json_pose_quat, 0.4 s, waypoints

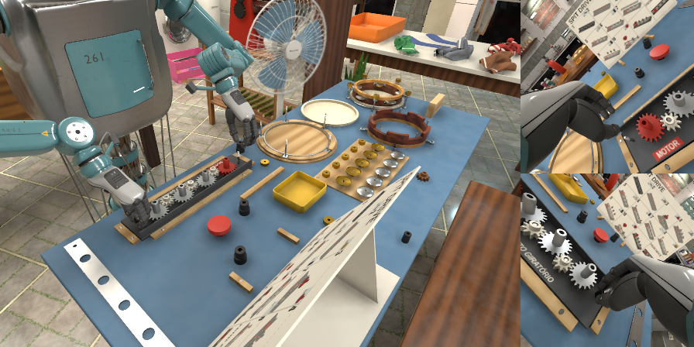R 404 -170 33, 1 0 -100, 99 17 1, 8, tips 16 35 125, 25 58 126, 7 58 126. L 426 161 102, 0 0 -100, -100 0 0, 21, tips 15 -29 124, 24 -65 125, 7 -65 126. Base. Camera 948 -388 560, -51 62 -60, 77 64 1
{"right": {"position": [0.404, -0.170, 0.033], "rotation": [0.003, 0.646, 0.764, 0.001], "gripper": 0.008, "thumb": [0.016, 0.035, 0.125], "index": [0.025, 0.058, 0.126], "middle": [0.007, 0.058, 0.126]}, "left": {"position": [0.426, 0.161, 0.102], "rotation": [0.002, 0.706, -0.708, 0.001], "gripper": 0.021, "thumb": [0.015, -0.029, 0.124], "index": [0.024, -0.065, 0.125], "middle": [0.007, -0.065, 0.126]}, "base": [0.000, 0.000, 0.000]}

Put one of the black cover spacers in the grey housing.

{"right": {"rotation": [0.001, 0.644, 0.765, -0.002], "gripper": 0.017, "thumb": [0.016, 0.029, 0.125], "index": [0.025, 0.063, 0.126], "middle": [0.007, 0.063, 0.126]}, "left": {"position": [0.426, 0.161, 0.103], "rotation": [0.001, 0.702, -0.712, 0.001], "thumb": [0.015, -0.028, 0.124]}}
